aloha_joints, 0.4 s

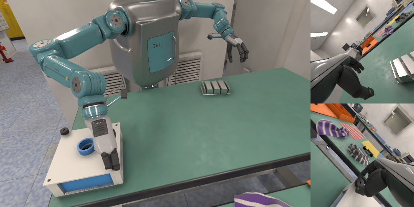R joints 38 83 -33 93 59 -56 42, 505 -565 107, 0 0 -100, 89 -46 0, 11, tips 10 28 125, 20 63 126, 7 45 69. L joints 53 79 -61 139 26 -46 59, 461 239 132, 32 -11 -94, -88 33 -34, 61, tips 15 -9 125, 21 -85 125, 4 -85 125. Torso joints 263. Base. Camera 819 -666 503, -62 53 -57, 69 72 -8
[0.930, 1.380, -1.064, 2.430, 0.452, -0.800, 1.037, 0.63, 0.015, -0.009, 0.125, 0.021, -0.085, 0.125, 0.004, -0.085, 0.125, 0.662, 1.442, -0.578, 1.626, 1.031, -0.983, 0.741, 0.12, 0.010, 0.028, 0.125, 0.020, 0.063, 0.126, 0.007, 0.045, 0.069, 0.263, 0.000, 0.000, 0.000]

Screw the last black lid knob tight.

[0.930, 1.380, -1.065, 2.430, 0.452, -0.800, 1.037, 0.64, 0.015, -0.009, 0.125, 0.021, -0.085, 0.125, 0.004, -0.085, 0.125, 0.662, 1.441, -0.578, 1.626, 1.031, -0.986, 0.741, 0.16, 0.017, 0.024, 0.125, 0.014, 0.068, 0.126, 0.007, 0.045, 0.068, 0.263, 0.000, 0.000, -0.001]
